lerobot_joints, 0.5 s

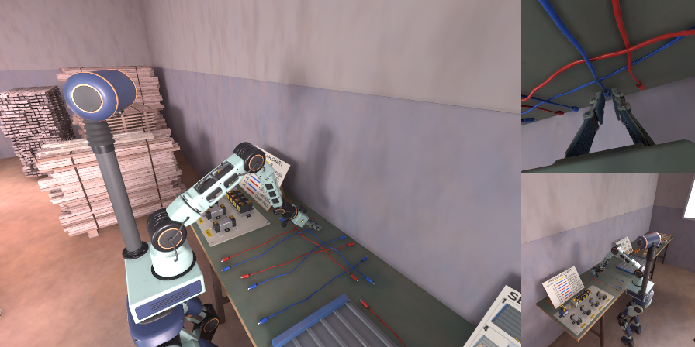R joints -2 56 9 99 -144 30 -28, 735 44 22, 76 -12 -64, 16 99 0, 18. Torso joints 368. Base. Camera -15 -695 818, 45 78 -43, 86 -50 -2
{"j1.pos": -1.9, "j2.pos": 55.6, "j3.pos": 9.3, "j4.pos": 99.0, "j5.pos": -143.5, "j6.pos": 30.3, "j7.pos": -28.0, "grip.pos": 13, "t1.pos": 368.1, "forward.pos": 0.0, "left.pos": 0.0, "turn_left.pos": 0.0}

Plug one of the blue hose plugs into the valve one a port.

{"j1.pos": -2.3, "j2.pos": 55.9, "j3.pos": 8.9, "j4.pos": 98.8, "j5.pos": -142.5, "j6.pos": 30.2, "j7.pos": -28.4, "grip.pos": 0, "t1.pos": 367.9, "forward.pos": -0.1, "left.pos": -0.2, "turn_left.pos": 0.0}
